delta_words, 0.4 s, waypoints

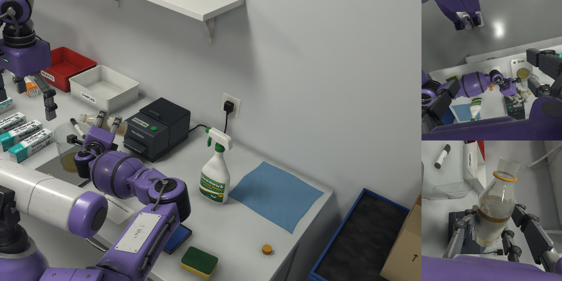R -260 885 1224, 3 12 99, 37 -93 10, 53. L -358 595 866, 0 100 0, -82 0 57, 128. Camera 1071, 6 60 80, 99 -11 0

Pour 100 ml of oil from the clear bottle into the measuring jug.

R up 9 tipnear 4 tipleft 14 close 9 L right 0
